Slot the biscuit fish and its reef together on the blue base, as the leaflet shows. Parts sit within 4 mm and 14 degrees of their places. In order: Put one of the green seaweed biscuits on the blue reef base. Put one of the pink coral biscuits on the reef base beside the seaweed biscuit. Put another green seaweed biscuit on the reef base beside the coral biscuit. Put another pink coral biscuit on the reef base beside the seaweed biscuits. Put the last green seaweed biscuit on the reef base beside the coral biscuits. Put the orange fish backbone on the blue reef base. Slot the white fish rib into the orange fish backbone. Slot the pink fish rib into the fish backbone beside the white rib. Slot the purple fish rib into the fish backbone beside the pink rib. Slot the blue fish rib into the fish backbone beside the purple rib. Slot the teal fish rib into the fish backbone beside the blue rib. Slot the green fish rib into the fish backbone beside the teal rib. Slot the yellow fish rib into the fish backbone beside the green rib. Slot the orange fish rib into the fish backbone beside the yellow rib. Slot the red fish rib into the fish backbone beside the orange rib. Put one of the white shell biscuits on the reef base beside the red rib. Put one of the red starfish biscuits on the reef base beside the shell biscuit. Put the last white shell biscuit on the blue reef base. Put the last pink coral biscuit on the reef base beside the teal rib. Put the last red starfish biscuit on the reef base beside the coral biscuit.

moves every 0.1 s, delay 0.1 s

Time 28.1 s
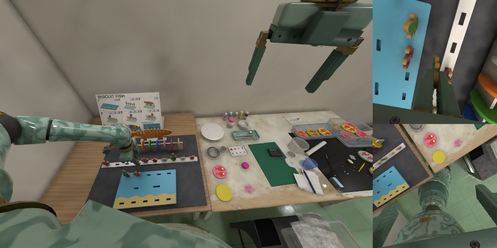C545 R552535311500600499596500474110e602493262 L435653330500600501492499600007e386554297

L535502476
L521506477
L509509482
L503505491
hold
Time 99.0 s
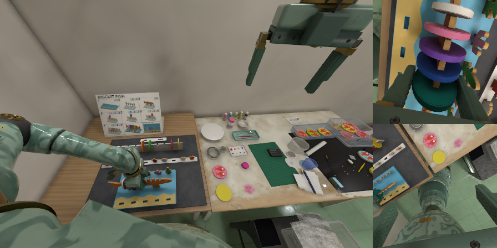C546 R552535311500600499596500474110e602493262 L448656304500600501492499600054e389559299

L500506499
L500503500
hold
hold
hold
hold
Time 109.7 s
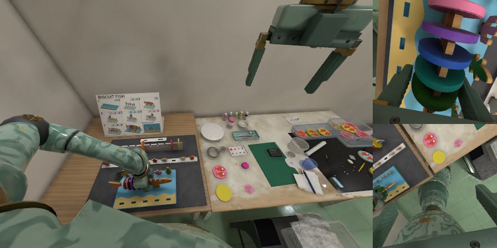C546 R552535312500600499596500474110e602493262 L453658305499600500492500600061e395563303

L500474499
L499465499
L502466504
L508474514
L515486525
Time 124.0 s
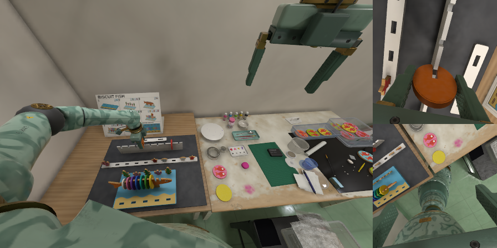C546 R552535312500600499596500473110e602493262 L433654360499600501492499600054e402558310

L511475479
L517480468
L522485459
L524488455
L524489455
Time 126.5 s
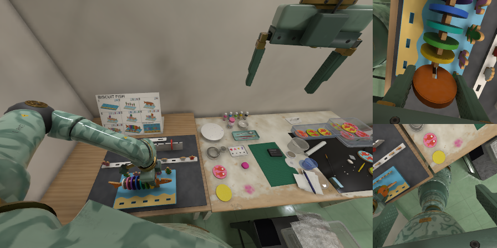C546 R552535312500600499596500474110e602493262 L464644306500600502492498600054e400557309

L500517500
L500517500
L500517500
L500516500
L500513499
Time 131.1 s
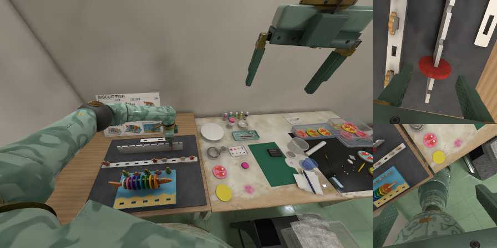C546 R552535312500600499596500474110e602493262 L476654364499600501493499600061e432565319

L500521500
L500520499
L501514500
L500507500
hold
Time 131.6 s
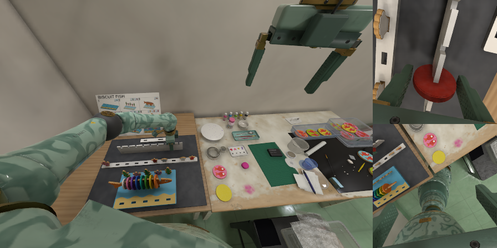C546 R552535312500600499596500474110e602493262 L476665365499600501493499600061e438572317

hold
L500500499500500500497
L500500500
hold
L500499500500500500497
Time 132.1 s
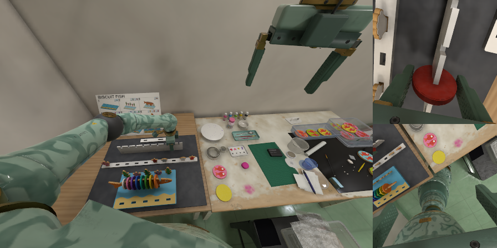C546 R552535312500600499596500474110e602493262 L476666364499600501493499600058e438572317

hold
L500500499500500499497
hold
hold
L499498500500500500497
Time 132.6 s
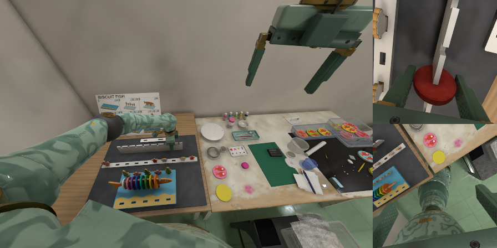C546 R552535312500600499596500474110e602493262 L476666365500600501493499600053e438572317

L499488499
L500476499
L500466499e486476509
L500461498e484473508
L498464486500500501500
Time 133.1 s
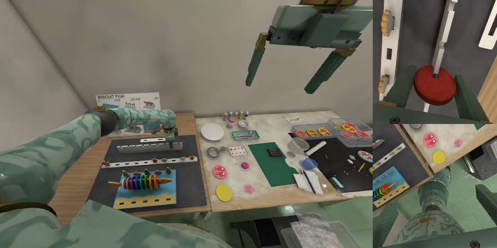C546 R552535312500600499596500474110e602493262 L476657364500600501492499600052e433566319

L495471472
L493480458
L492485448
L492488444
L492489443
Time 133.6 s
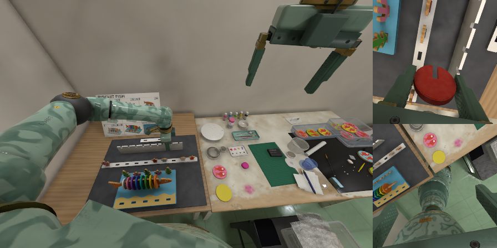C546 R552535312500600499596500474110e602493262 L474643348499600502492498600052e418555318

L492489444
L491489444
L492491444
L493495447
L495503459
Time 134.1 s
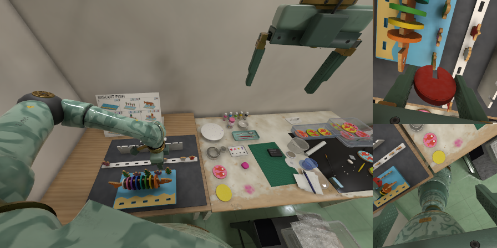C546 R552535312500600499596500474110e602493262 L471638321500600502492498600052e406552314

L497509475
L498508489
hold
hold
hold
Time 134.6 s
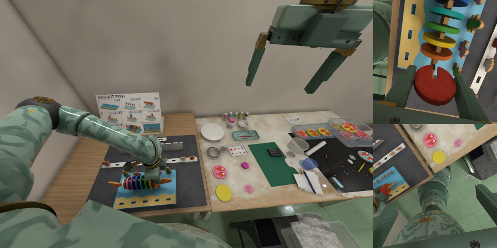C546 R552535312500600499596500474110e602493262 L469640306500600502492498600052e404555312

hold
hold
L501499500
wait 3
L500501499
L500503499
L500506499
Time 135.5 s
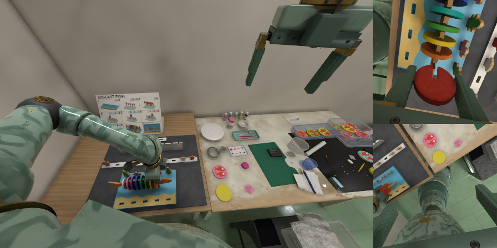C546 R552535312500600499596500474110e602493262 L469640306500600502492498600052e405555312

L500509499e504503501
L500515499
L501519500
L500520499
L500520500
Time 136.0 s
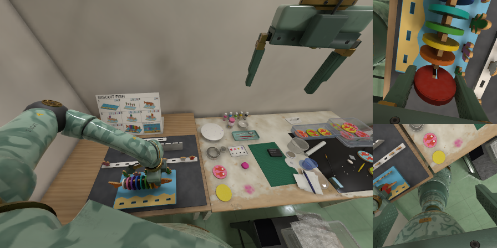C546 R552536312500600499596500474110e602493262 L469647306499600501492498600052e407559313

L500520500
L500519500
L500515500
L500510500
L500506499
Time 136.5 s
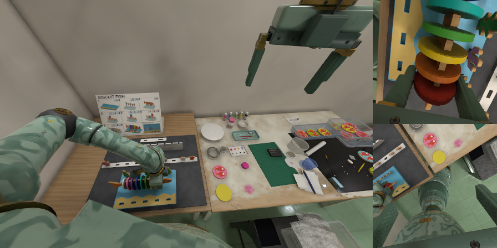C546 R552535312500600499596500474110e602493262 L469657306499600501493499600052e409565312

L501503499
L500501500
hold
hold
hold
L500500500500500500507
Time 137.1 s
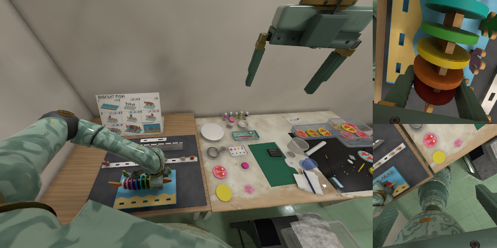C546 R552536312500600499596500474110e602493262 L469659306499600502493498600052e409566311

hold
hold
L500499499
hold
hold
L500495500
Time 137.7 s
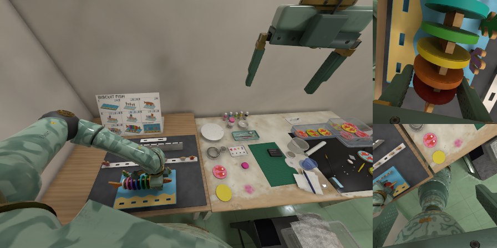C546 R552536312500600499596500474110e602493262 L469659306499600501493498600059e409566311

L500486500
L500476499
L500469499
L502469503
L506475510
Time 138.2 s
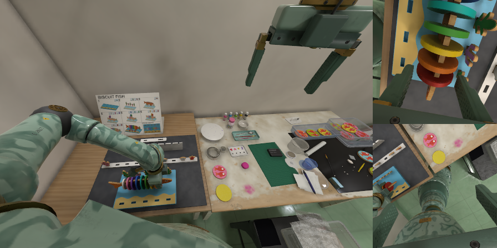C546 R552536312500600499596500474110e602493262 L469650306500600502492498600059e407561312

L513487520
L522499531
L526509538500500500462
L527517538
L525522536
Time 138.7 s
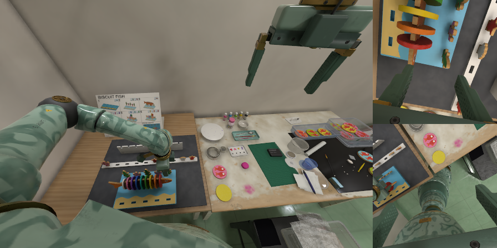C546 R552536312500600499596500474110e602493262 L478645319499600501492499600050e414557317

L525525536500500500500e535514507
L524527536
L524527536
L521526530
L514524520
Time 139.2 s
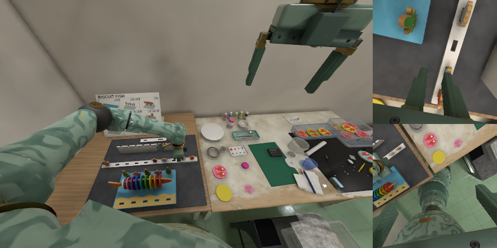C546 R552535311500600499596500473110e602493262 L491658339499600500492500600021e433566319

L508518511
hold
L500502501
hold
hold
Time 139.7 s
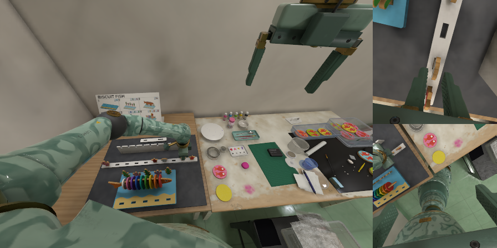C546 R552535311500600499596500474110e602493262 L495665345499600501492499600021e441571318

L500510500
L500520501
L501517500
L501508500
hold
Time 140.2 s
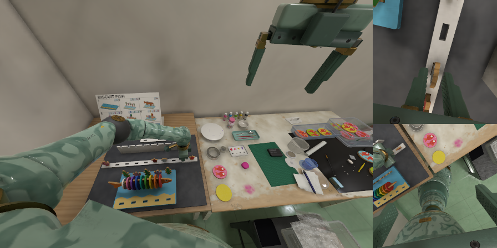C546 R552535311500600499596500474110e602493262 L495671345499600501492499600021e444575316

hold
L500500500500500499486
L500500500
hold
hold
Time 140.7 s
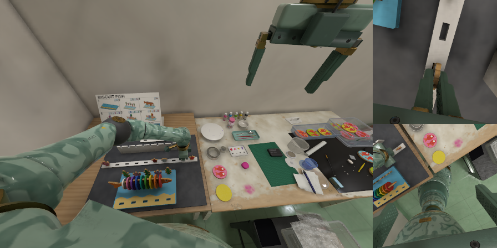C546 R552535312500600499596500474110e602493262 L495672345499600501493499600007e444576316

L500498500
L500490500
L499480498
L495471489
L491466479501500501500e476474509
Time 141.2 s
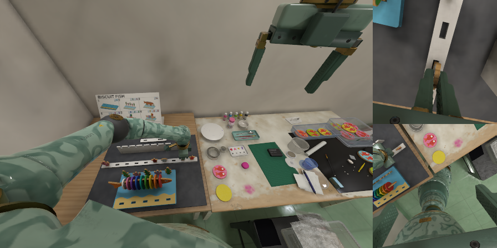C546 R552535311500600499596500474110e602493262 L495668345500600501492499600007e442573317

L486465468e471472507
L484466459
L482468455
L482468456500500500500
L482469455
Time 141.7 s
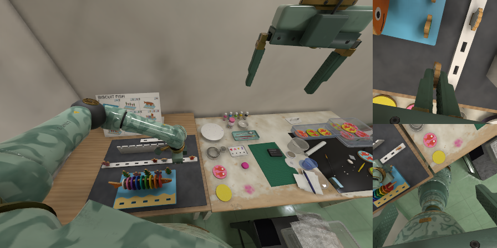C546 R552535312500600499596500474110e602493262 L489650328500600503492497600007e426560320

L482473454500500501500
L481486452
L482501452500500501500
L485518460
L490531470500500500500
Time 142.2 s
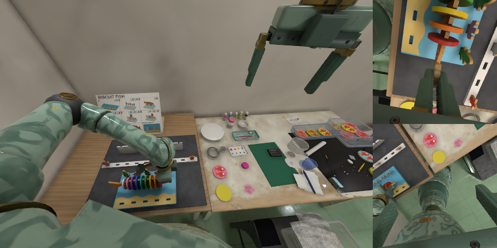C546 R552535312500600499596500474110e602493262 L479640303500600504492496600007e416556318

L499542479
L505549484
L507544489
L505534493
L502519496
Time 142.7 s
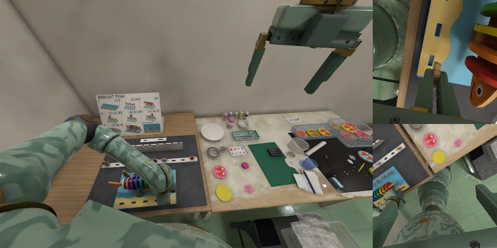C546 R552535312500600499596500474110e602493262 L478660292499600504492496600007e421573313

hold
L500500500
hold
hold
L500500500501500500500
L500501500
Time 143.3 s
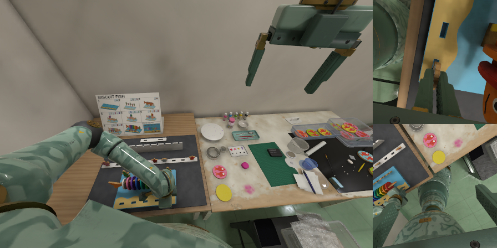C546 R552535312500600499596500474110e602493262 L479667291499600504492496600007e422576312

L500502499
L500504499
L500504500
L500504500e502500501
L500504500e502500501
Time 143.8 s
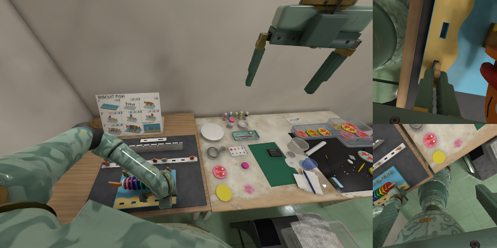C546 R552535312500600499596500474110e602493262 L479668291499600505492495600007e422577311

L500504500e501501500
L500504500
L500504500
hold
hold
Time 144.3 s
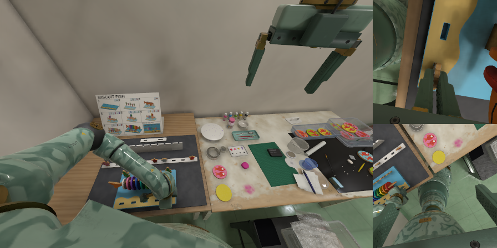C546 R552535312500600499596500474110e602493262 L479670291499600505492495600007e423578311

hold
L500500500500499500514
hold
L500500499500500500500
hold
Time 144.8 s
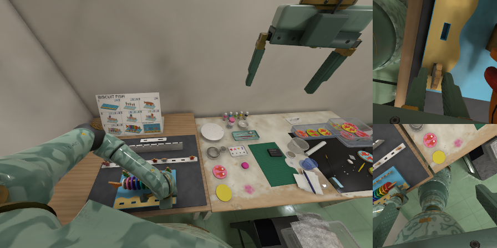C546 R552535312500600499596500474110e602493262 L479671291499600505492495600021e423578311

hold
hold
L500494500
L500483499
L501473502
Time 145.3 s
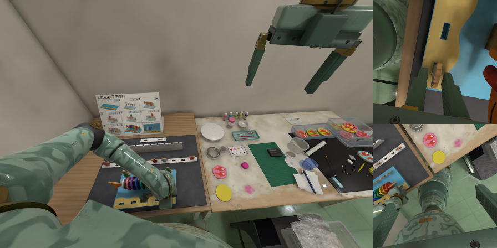C546 R552535312500600499596500474110e602493262 L479669291499600505492495600021e423578311

L503465507
L506460513
L509458518
L513464525
L517478532499500501500
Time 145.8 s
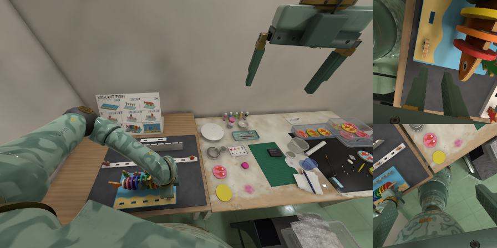C546 R552535312500600499596500474110e602493262 L482651296500600505492495600021e421566316

L520494538
L522506541499500500500
L523513542
L523516541499500499500
L523517541
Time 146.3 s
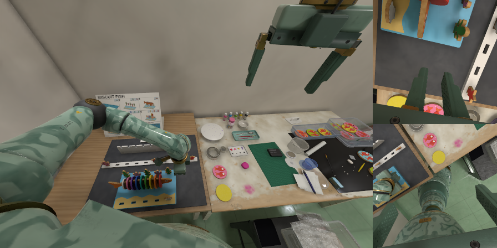C546 R552535312500600499596500474110e602493262 L494649318499600503492497600021e429562320

L523516542
L523516542500500500500
L523516542
L520517536500500499500
L514517525
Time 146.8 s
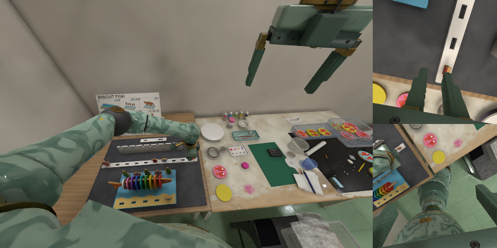C546 R552535312500600499596500474110e602493262 L505658341499600501492499600021e445568319

L507514514
L502507505
hold
hold
hold
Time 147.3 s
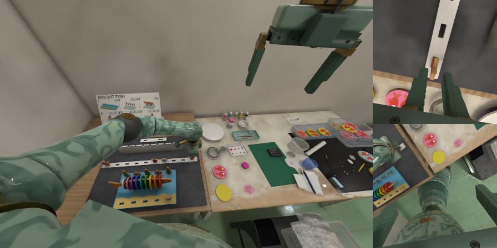C546 R552535312500600499596500474110e602493262 L508663346499600501492499600021e453573316

hold
L500508500
L500516500
L500514499
L501507500
hold
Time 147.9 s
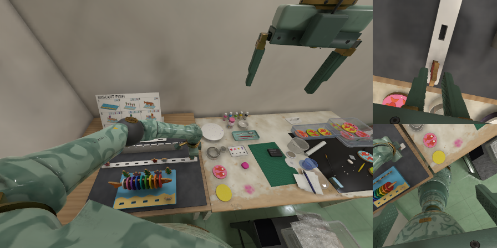C546 R552535312500600499596500474110e602493262 L508668346499600501492499600021e455576315

hold
hold
L500499499500500500486
hold
L499500500
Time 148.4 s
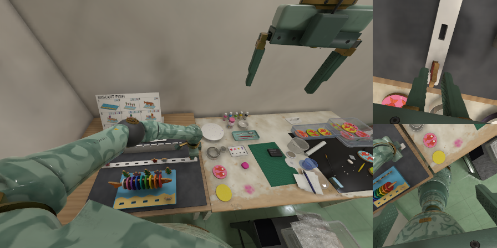C546 R552535312500600499596500474110e602493262 L508668346499600501492499600007e456576314

hold
L500495500e499494504
L500485499e495488507
L496476495e486483511
L491470486
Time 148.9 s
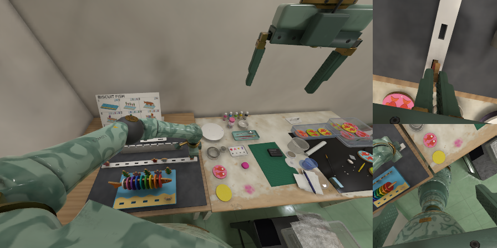C546 R552535312500600499596500474110e602493262 L508665346499600501492499600007e454574316

L484468476
L478469467
L475471462500500501500
L474471459
L474472459500500500500
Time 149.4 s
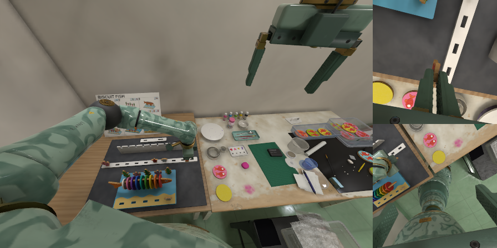C546 R552535312500600499596500474110e602493262 L500649333500600502492498600007e437562321

L474472460500500500500
L473475459
L472480457500500501500
L473491456
L473506457
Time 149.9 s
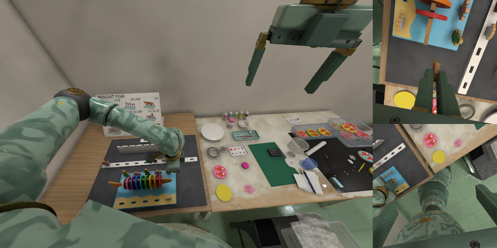C546 R552535312500600499596500474110e602493262 L486636311500600504492496600007e421553320

L473521462500500500500
L475532471
L475538479
L473542485
L476540489501500500500
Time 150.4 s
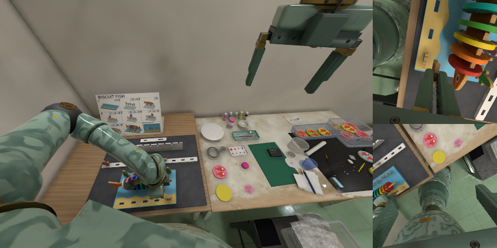C546 R552535312500600499596500474110e602493262 L473648293500600504492496600007e411563314

L483534492
L491522495
L496510498
hold
L500499500
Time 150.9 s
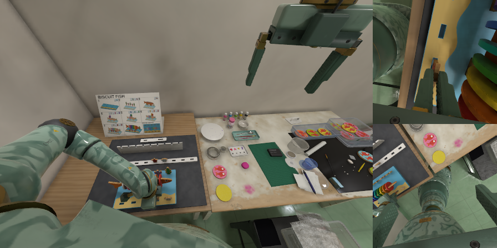C546 R552535312500600499596500474110e602493262 L465663290500600505492495600007e407571308

hold
hold
L501500499
L501501499
L501503499
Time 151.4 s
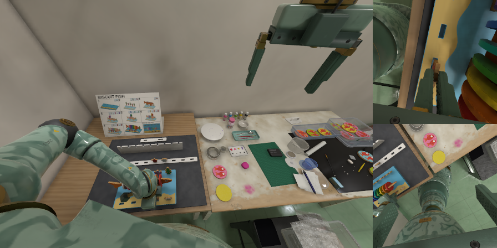C546 R552535312500600499596500474110e602493262 L464663289500600505492495600007e407571308

L500504499
L500504499
L500504500
L501504500
L501504500
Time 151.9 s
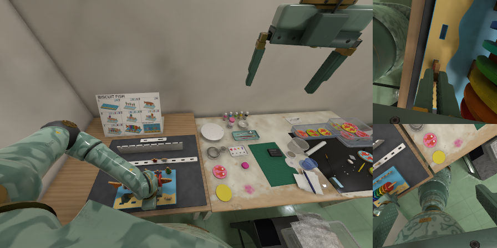C546 R552535312500600499596500474110e602493262 L465665289500600505492495600007e408572308

L500504500
L500503500
hold
hold
hold
L500500500500500500514
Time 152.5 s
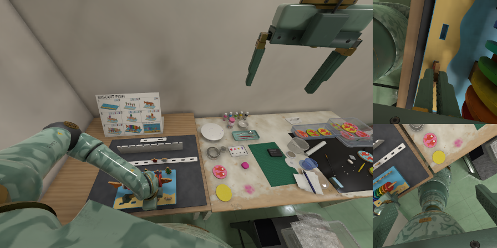C546 R552535312500600499596500474110e602493262 L465667289500600505492495600007e408573307

hold
hold
hold
hold
hold
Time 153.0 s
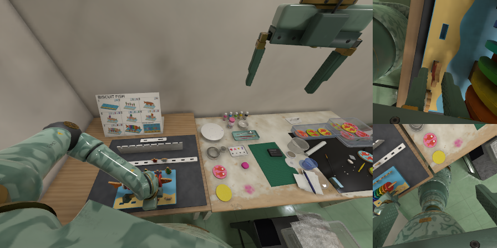C546 R552535312500600499596500474110e602493262 L465667289500600505492495600021e408573307

L500495499e501495503
L499487499
L499476500
L500464502
L500456506500500499500
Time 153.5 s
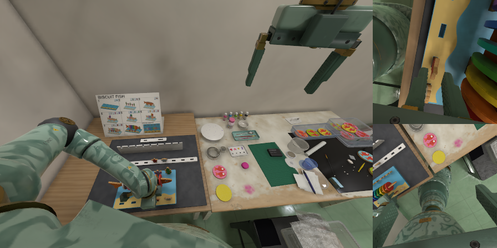C546 R552535312500600499596500474110e602493262 L465659290500600505492495600021e407570308

L500453509
L500461514499501498500
L501475521499501497500
L501488533500500496500
L502496546500500494500
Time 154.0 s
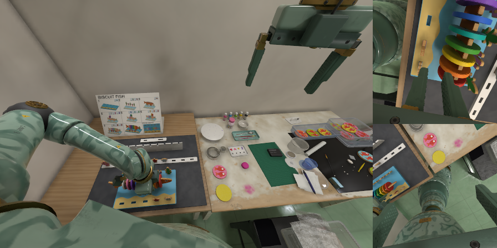C546 R552535312500600499596500474110e602493262 L465641298504600504492496600021e399556309

L503503552499500492500
L503509551500500492500
L502519546500500493500e504502503
L502529543500500493500
L502535543500500493500
